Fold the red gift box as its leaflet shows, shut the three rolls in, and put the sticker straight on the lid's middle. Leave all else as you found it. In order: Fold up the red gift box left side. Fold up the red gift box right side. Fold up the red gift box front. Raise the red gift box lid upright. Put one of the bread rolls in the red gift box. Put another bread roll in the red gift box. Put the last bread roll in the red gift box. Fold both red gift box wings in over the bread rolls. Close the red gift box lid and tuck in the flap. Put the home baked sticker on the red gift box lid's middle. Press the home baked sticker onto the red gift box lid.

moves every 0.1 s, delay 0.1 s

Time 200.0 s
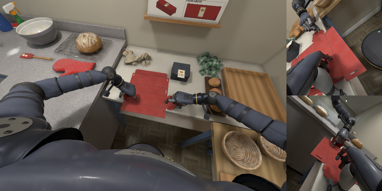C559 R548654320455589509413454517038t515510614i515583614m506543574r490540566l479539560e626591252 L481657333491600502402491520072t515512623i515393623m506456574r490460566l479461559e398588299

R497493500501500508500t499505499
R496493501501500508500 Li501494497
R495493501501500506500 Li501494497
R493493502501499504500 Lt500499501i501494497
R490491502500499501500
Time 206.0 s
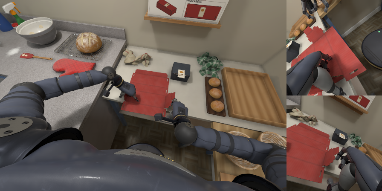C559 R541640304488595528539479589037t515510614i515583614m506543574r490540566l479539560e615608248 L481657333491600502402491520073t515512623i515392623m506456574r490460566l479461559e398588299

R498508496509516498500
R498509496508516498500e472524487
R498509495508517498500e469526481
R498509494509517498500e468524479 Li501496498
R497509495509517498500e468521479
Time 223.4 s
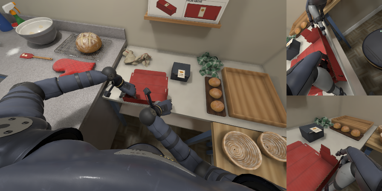C559 R531645320493583555598495520070t516489623i516605624m506543574r490540566l479539560e563632235 L482656333490599502402489516073t515512623i515392623m506456574r490460566l479461559e398588299

hold
hold
R500500500
hold
hold
Li503497499
hold
hold
Li503498499
Li503498499
hold
Li503498499
Li503498499
hold
hold
hold
Li503498499
hold
hold
hold
hold
hold
Li503498499
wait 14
Li502498499
hold
hold
hold
hold
hold
Li503499499
hold
hold
hold
hold
hold
hold
hold
hold
hold
Li502498499
hold
hold
hold
Li503498499
hold
hold
hold
hold
Li503497499
hold
hold
hold
hold
Li503498499
Li502499499
hold
hold
hold
Li503498499
hold
hold
R502501501500499500500 L497491498
R503502502 L496477499
R504502502499499500500 L498465501i500499499
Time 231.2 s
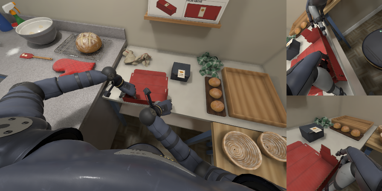C559 R531645320493584555598495520072t515488623i516605624m506543574r490540566l479539560e564632234 L481655332489599502402489516072t515512623i517393623m506456574r490460566l479461559e397588299

R504501502499498500500 L501461500i498500500
R504501502499498501500 L510464500499500499500
R503502502 L521471500499499496500
R502501502499499500500 L534484501499499494500
L543497504499499492500e524511515
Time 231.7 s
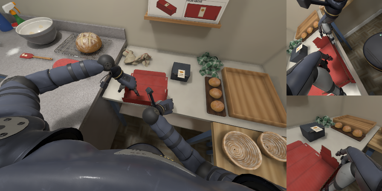C559 R533646321491584553597496523072t515488623i516605624m506543574r490540566l479539560e566632235 L485637332491600502402491516072t515512623i516394624m506456574r490460566l479461559e397583302

R501500500500500500500 L545507511498500493500
L542512520499500495500
L538516529500500497500
L533519535
L528522535
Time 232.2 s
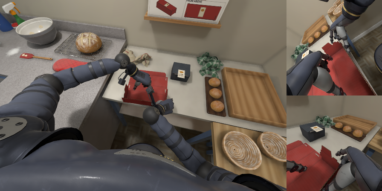C559 R533647321491584553597496523072t515488623i516605624m506543574r490540566l479539560e566632235 L507641340501600499401501516072t515512623i516394624m506456574r490460566l479461559e414590311

L524523531
L520525525
L515525519
L507517511
hold
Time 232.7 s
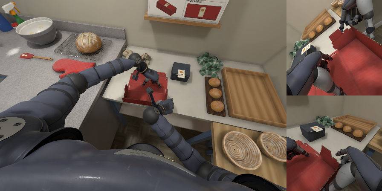C559 R533647321491584553597496523072t515488623i516605624m506543574r490540566l479539560e566632234 L519653355501600499401501516072t515512623i516394624m506456574r490460566l479461559e434595316

hold
hold
hold
hold
hold
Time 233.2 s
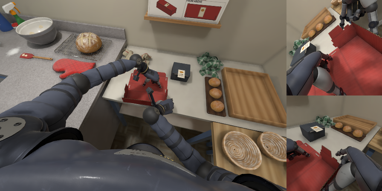C559 R533647321491584553597496523072t515488623i516605624m506543574r490540566l479539560e566632235 L520655356501600500401501516072t515512623i516394624m506456574r490460566l479461559e435595316

hold
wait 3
R499500500 L500504499
L499508498
R499498500 L498510497
R499496502 L498508497
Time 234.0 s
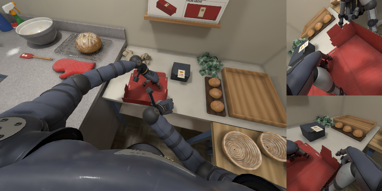C559 R533647321491584553597496523072t515488623i516605624m506543574r490540566l479539560e566632235 L519657356501600500401501516072t515512623i516394624m506456574r490460566l479461559e435596315

R500492505 L499505498
R501489508 Lt501500500
R501485512
R502482516 Lt502500500i500501500
R503482517
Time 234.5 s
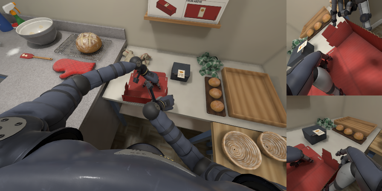C559 R533641325491585553597496523072t513487623i516605624m506543574r490540566l479539560e564632238 L519658356501600500401501516073t514513623i515394624m506456574r490460566l479461559e434597315

R503484518t503501500e498496520 Lt503499500
R503486520t504501501e498495521 Lt503499501
R503487521t504502501e497494520
R503489522t504502501 Lt504498501
R503491523t504503501
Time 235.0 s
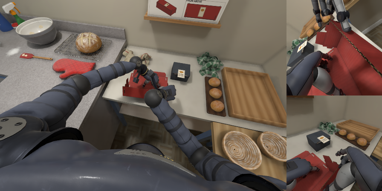C559 R534633335491585553597496524072t513487622i516605624m506543574r490540566l479539560e562629248 L519658356501600500401501516073t514513623i515394623m506456574r490460566l479461559e434597315

R504493523t504502501e502492520
R504495522t504502501e505491521 L499504499499499499500
R504497521e507491520 Lt504498501
R503498517t503502500 Li500502501
R500500500t502502500e498501498 Lt505497501i500504501
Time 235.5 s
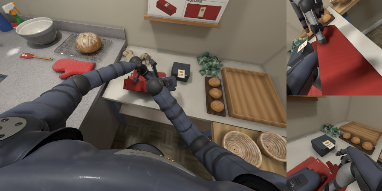C559 R536630346491584553597496523072t516488623i516605624m506543574r490540566l479539560e563625259 L519658355501600500401501515073t514513623i515394623m506456574r490460566l479461559e434597315

R497502482e496507484 Li500505501
R495504473t502502500e499509480 Li500505501
R495504472t501502500e502508481 Li500505502
R496504473t499503500e503507482 Li500506502
R498503474500499500500e505506482 Li500507502
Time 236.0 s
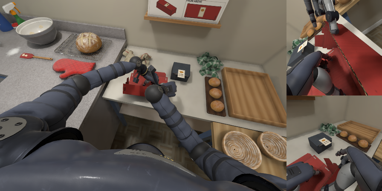C559 R535631336491584553597496523069t519490623i516605624m506543574r490540566l479539560e563627253 L519658356501600500401501515071t514513622i515397624m506456574r490460566l479461559e434597315

R506500482500492501500t498500501e518505483 Lt505496501
R516497490500485501500t498497501e533502484 L498504499
R521496495500482502500e541499483 L499499497i501506502
R522495496500481502500t499498500e543495482 L499494495t505496501i501507502
R521495495500481502500e544492482 L498491494i501505501
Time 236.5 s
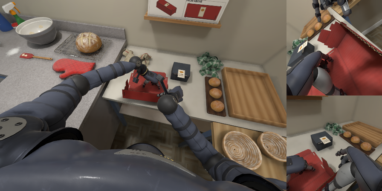C559 R540630328478584550590498544071t516488623i516605624m506543574r490540566l479539560e575629243 L519657355501600500401501515066t518510623i515402626m506456574r490460566l479461559e434597315

R520495494501481502500 L498489493t498501500i500497499
R519496496501481502500 L498490489t496503500i499490498
R518498499500481502500 L498492486i499490498
R515503504499482503500 L497495483i500494498
R512507508499482504500 L497496481
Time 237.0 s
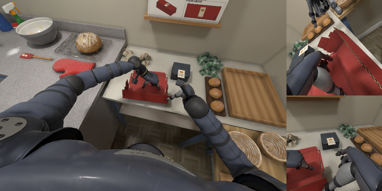C559 R550628326459583538569501572072t515488623i516605624m506543574r490540566l479539560e598623234 L518652349501600500401501515071t516512623i515396624m506456574r490460566l479461559e429595314

R510510512499481504500 L497498481
R509512515499481504500 L497498483501501500500
R508513517499482504500 L498500486502500500500
R508514518498482504500 L499502490503500499500
R508515519498482504500 L499504493504500499500
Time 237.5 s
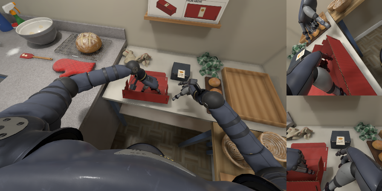C559 R554634333443580519541507591072t515488623i516605624m506543574r490540566l479539560e613613233 L517651340502600502401501515072t515512623i515394624m506456574r490460566l479461559e423596311

R508515519498482504500 L500504496505500499500
R508515519498482504500 L501505497506500499500
R507516519499483504500 L501505498506500499500
R503518517499486503500e498494522 L500506498506500499500
R498522513499489503500e493500519 L500505498506500499500
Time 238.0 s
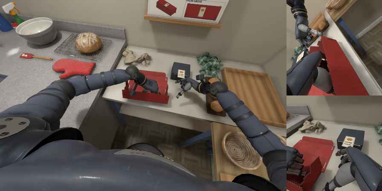C559 R557642342435576497509512599072t515488623i516605624m506543574r490540566l479539560e618606243 L517654339503599512401502515072t515512623i515394624m506456574r490460566l479461559e420597309

R494526508500494502500 L500505497506500499500
R491527504500497500500 L500505497505500499500
R493518501
L500501499501500500500
R500501500
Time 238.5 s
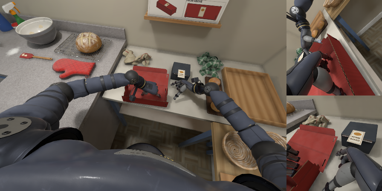C559 R555653345434574491500512599072t515488623i516605624m506543574r490540566l479539560e614608250 L517656338505598520401502515072t515512623i515394624m506456574r490460566l479461559e418599307

hold
hold
hold
hold
hold
hold
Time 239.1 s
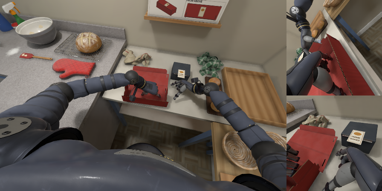C559 R555653345434575491500512599072t515488623i516605624m506543574r490540566l479539560e613608250 L517656338505598520401502515072t515512623i515394624m506456574r490460566l479461559e418599307

hold
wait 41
L500500500502500500500
R498500502 L500504499508500499500
R497501504 L500507497515500498500
R496501505 L501509495518500497500
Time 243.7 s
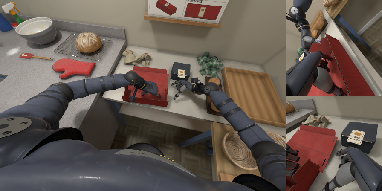C559 R554653345434575491500512599072t515488623i516605624m506543574r490540566l479539560e613608250 L517656338505597525401501515072t515512623i515394624m506456574r490460566l479461559e418599306

R497501506 L501508496517500497500
R497502506 L500507497511500498500
R496503506500500502500
R494503505500500506500 Lt503497501
R492502504501500509500
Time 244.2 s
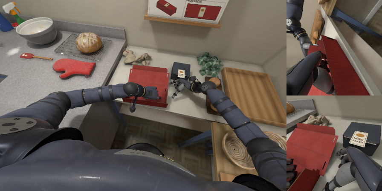C559 R553654348433574491500512599072t515488623i516605624m506543574r490540566l479539560e611609253 L518658337509588546401501515074t513514622i514395623m506456574r490460566l479461559e415605300

R491501502501500512500 Lt504496502
R491499499502500513500
R493495496503499512500 Lt505495502i502499500
R494491493503498511500 Lt505495502
R496488491503495509500 Lt506495502i503500500
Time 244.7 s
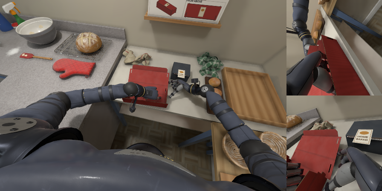C559 R548652348420559492497509600072t515488623i515606623m506543574r490540566l479539560e607613251 L518658337509588547401501516074t513514622i514395623m506456574r490460566l479461559e415605299

R497488489503491507500 Lt506494502
R499490488503488505500 Li503501500
R501492487503486504500 Li502502501
R502493486503486502500 Lt506493503i502504502
R501494485502487501500i501498501 L499506500t506492503i502506502
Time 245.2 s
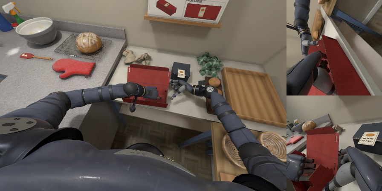C559 R547646342415550482480502598072t515488623i515607623m506543574r490540566l479539560e606614249 L518658338508588547401501515074t514515622i515394623m506456574r490460566l479461559e415605299

R501496485501490500500 Li502507502
R500498486501493500500i501497501 Lt506492503i502508502
R499500489500496500500i501496501 Lt506491503i502509503
R499500491 Li502510503
R499500492500499500500i500497501 Li502511503
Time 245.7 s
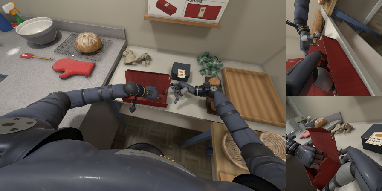C559 R547644334419550470465499594072t515488623i516606623m506543574r490540566l479539560e608613248 L518658338509588547401502516073t515514622i515396624m506456574r490460566l479461559e415605299

R499500493500499500500i500496501 Lt506490503i502511503
Ri500493502 Li502512503
Ri500492502
R500501499i500491503 Li501511502
R500501500i500489503 Lt505489503
R501501503i500488503
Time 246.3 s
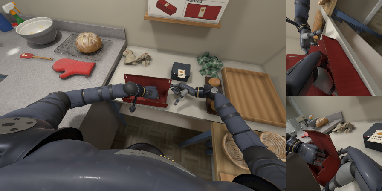C559 R547644331419550470465499593072t515488623i516606623m506543574r490540566l479539560e609613246 L518657337509588547401502516071t515514623i515399625m506456574r490460566l479461559e415605299

R501501507i500487503
R501502510500501500500i500488503
R502502510 Li503507502
R501501507i499494501
Ri499499500
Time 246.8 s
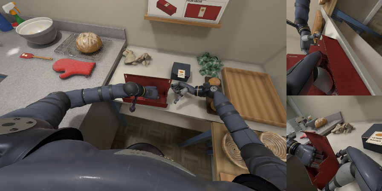C559 R547644334418550470465499594066t515488623i516594627m506543574r490540566l479539560e607614249 L518657338509588547401502516069t515512623i515402625m506456574r490460566l479461559e415605300

Ri500510498
Ri500513497
Ri500511497
hold
R501501502
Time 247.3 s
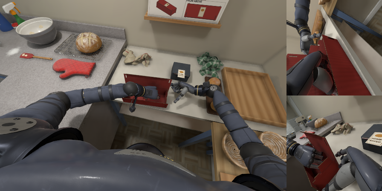C559 R547644335418550470465499594070t515488623i515604624m506543574r490540566l479539560e607613250 L518657338509588547401502516068t515512623i515402626m506456574r490460566l479461559e415605300

Li503507502
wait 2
Lt505491502
Lt505492502i503506501
Lt505493502i503505501
Lt505494501
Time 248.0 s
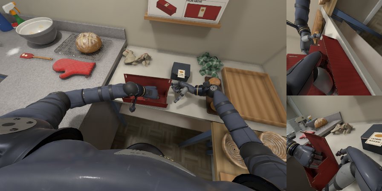C559 R547644335418550470465499594071t515488623i515605623m506543574r490540566l479539560e607613250 L518657338509588547401502516068t515512623i515402626m506456574r490460566l479461559e415605300

Lt505495501
Lt505496501
Lt505496501
Li504505502
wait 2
Li503504501
Li503503500
Li503502500
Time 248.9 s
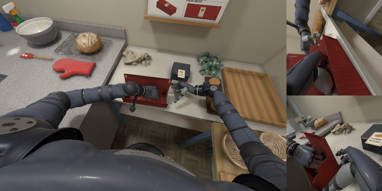C559 R547644335418550470465499594071t515488623i515605623m506543574r490540566l479539560e607613250 L518657338509588547401502515068t516512622i516402626m506456574r490460566l479461559e415605300

Li503501500
Li503502501
Lt504496500i503503501
hold
hold
Lt504496501i502504501
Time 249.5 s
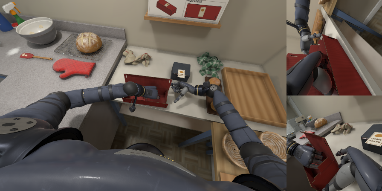C559 R548644335418550470465499594071t515488623i515605623m506543574r490540566l479539560e607613250 L518657338509588547401502515069t515512622i516401625m506456574r490460566l479461559e415605300

Lt505496501i502505501
hold
Lt504496501i503506502
hold
Li503507502
hold
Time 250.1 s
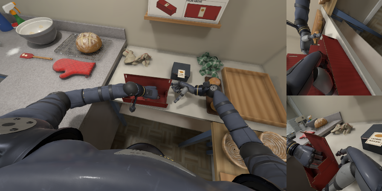C559 R548644335418550470465499594071t515488623i515605623m506543574r490540566l479539560e607613250 L518657338509588547401502515069t515512622i515401626m506456574r490460566l479461559e415605300

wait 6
Li503505501
hold
hold
hold
hold
Li503506502
hold
hold
hold
hold
Li503505501
Li503504501
hold
Li503503501
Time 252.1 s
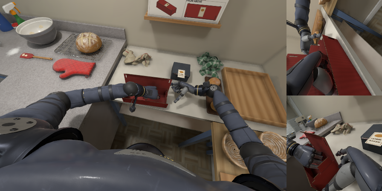C559 R547644335418550470465499594071t515488623i515605623m506543574r490540566l479539560e607613250 L518657338509588547401502515067t515511622i515402626m506456574r490460566l479461559e415605300

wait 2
R508498501
R520495501 L499507500i503503501
R526492502500501499500 L499507501
R525489504501501496500e514488499 Li502502500
R520487507503501492500e515486502 L500506505499501501500
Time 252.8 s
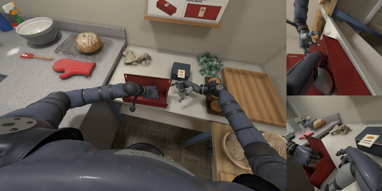C559 R555642336419551471466499594071t515488623i515605623m506543574r490540566l479539560e609612249 L518657338509588547401502515067t515511622i516402626m506456574r490460566l479461559e415605300

R515486510505501489500e514485504 L500506512499502500500
R511485513506500487500 L501507518499503500500
R510484515507500485500 L500507520499503500500i501503501
R508483515508501484500 L500507520499503500500
R508484514508500483500 L500507521499503500500i500504501
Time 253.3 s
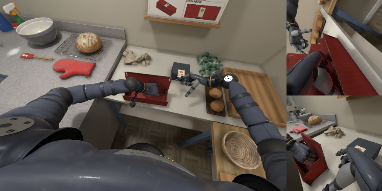C559 R563635342433571479467497594071t515488623i515605623m506543574r490540566l479539560e616604252 L519657344510588546402501519067t517511622i517401625m506456574r490460566l479461559e417602303

R509486511508499483500 L500507520499503500500i500505501
R511489507507499484500 L500507520499503500500
R513492501508498485500 L499498514498503500500i500506501
R516496495508495485500 L498483504497502500500
R517498489508494486500 L497466496497500500500t500500501i500502501e490484507
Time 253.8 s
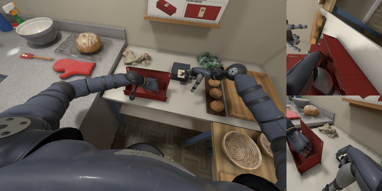C559 R570629344457590490463493593071t515488623i515605623m506543574r490540566l479539560e622597252 L519656351512589544403501524063t518509623i516406626m506456574r490460566l479461559e420598308

R518498485509494486500 L495457491497499500500t497503500i499491498e488481507
R519499484509493486500 L488457491497498499500i499489497e483482503
R519500485509493486500 L481459493497496498500i499490498e476483497
R518501486509493486500 L471465496496493495500t499501500e468483489
R518501485509493486500 L461472498495490493500e460482481
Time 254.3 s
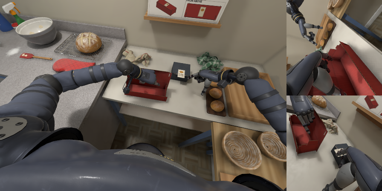C559 R581628338483599502450490586071t515488623i515605623m506543574r490540566l479539560e629592244 L513634348512591540402505520071t516512623i515395624m506456574r490460566l479461559e411590309

R518501484509494486500 L457479499494488493500e459482476
R518500484509494486500 L459484501493486493500e464483476
R519501484509494485500 L465490502492485494500e472485479
R520502485508493485500 L470495503491485495500
R521503485508493486500 L474498504489485496500
